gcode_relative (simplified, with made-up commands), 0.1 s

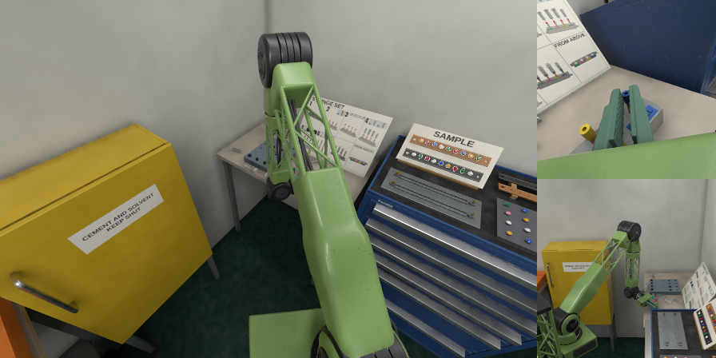R 658 -144 68, 14 -97 -18, -99 -14 0, 10. Base. Head -5 44. Camera 22 187 741, 72 -6 -69, -9 -100 0

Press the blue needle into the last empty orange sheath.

G91 G1 X-0.1 Y0.0 Z3.0 A0.0 B0.0 C0.0 S0.0
